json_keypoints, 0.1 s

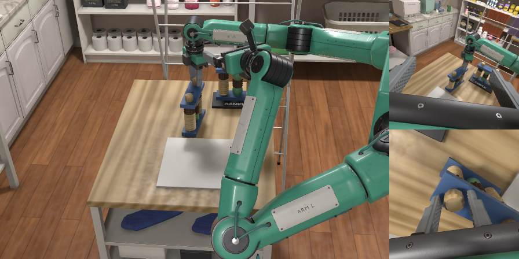R 798 -329 161, 0 0 -100, -77 63 0, 39. L 523 105 536, 71 -67 -20, -68 -73 2, 110. Base. Camera 136 1229 1135, 32 -75 -58, -93 -38 -3
{"right": {"points": [798.3, -328.8, 281.4, 821.0, -347.9, 161.4, 775.0, -310.3, 161.5]}, "left": {"points": [437.3, 185.1, 560.8, 478.6, 57.1, 537.5, 567.2, 152.2, 534.9]}, "base": [0.0, 0.0, 0.000]}

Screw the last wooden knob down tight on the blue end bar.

{"right": {"points": [799.0, -328.6, 282.2, 827.7, -335.4, 162.2, 769.7, -322.8, 162.3]}, "left": {"points": [437.3, 185.3, 560.6, 478.6, 57.3, 537.4, 567.2, 152.4, 534.7]}, "base": [0.1, 0.1, 0.000]}
